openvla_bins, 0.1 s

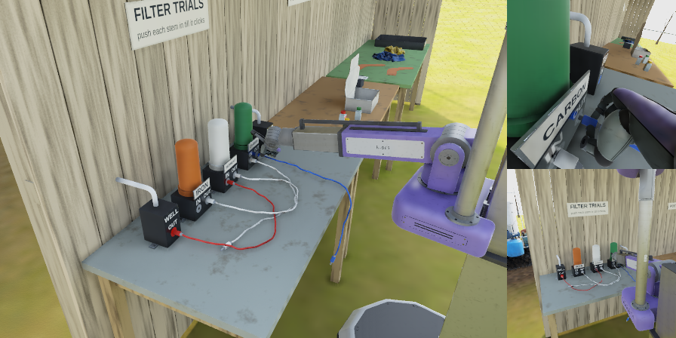R 36 -51 1759, -41 69 60, 42 -44 80, 0, tips 18 35 104, 19 59 103, 7 32 70, -8 29 63, -17 31 56. Base. Camera 837, -1 -88 -48

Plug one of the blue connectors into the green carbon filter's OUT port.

125 128 129 128 130 129 1 128 130 126 128 127 126 128 128 128 128 128 128 128 128 128 128 128 128
